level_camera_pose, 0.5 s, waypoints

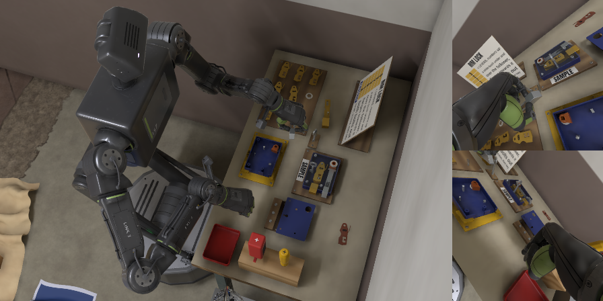R -74 1665 682, -1 100 0, 100 1 8, 0, tips 21 44 80, 18 47 124, 6 44 74, -10 40 66, -22 39 60. L 101 1660 950, 1 100 3, -98 1 21, 5, tips 19 -33 107, 18 -60 108, 7 -45 63, -10 -43 56, -22 -42 51. Base. Camera 1755, -6 88 47, 100 7 0
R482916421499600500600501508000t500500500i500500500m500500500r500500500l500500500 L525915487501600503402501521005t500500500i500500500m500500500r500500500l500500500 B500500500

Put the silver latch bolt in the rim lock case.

R482916420i500501501 L509919465501600503405500530000t501489495i502512493l501501500
